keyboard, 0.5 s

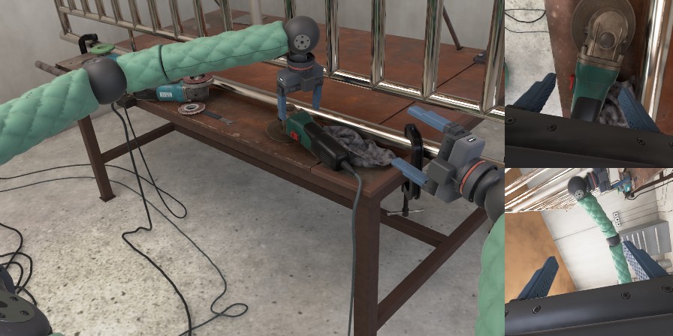R 226 442 787, -57 -17 80, -21 98 5, 95. L 63 569 1223, -7 99 13, 89 0 46, 92. Camera 678, -5 51 86, 99 11 0

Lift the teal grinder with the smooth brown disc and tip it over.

L> d1 f67 w17
